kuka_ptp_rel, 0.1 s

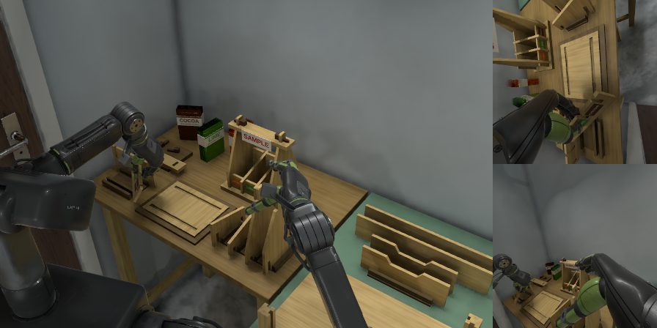R joints 24 58 1 129 -114 54 -117, 474 -210 305, 36 76 -55, 92 -18 35, 96, tips 15 -12 123, 21 106 124, 4 106 125, -13 107 122, -28 104 102. L joints 83 17 -70 47 62 -80 -47, 671 208 117, 14 60 -79, -40 76 51, 3, tips 15 -39 124, 23 -56 125, 6 -56 125, -10 -43 56, -22 -42 51. Torso joints 330. Base. Camera -363 -471 1027, 75 27 -60, 30 -95 -4

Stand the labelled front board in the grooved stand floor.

L: PTP_REL {A1 -0.80, A2 1.65, A3 0.10, A4 3.73, A5 -1.28, A6 1.10, A7 3.73}
L: GRIP(0.0)
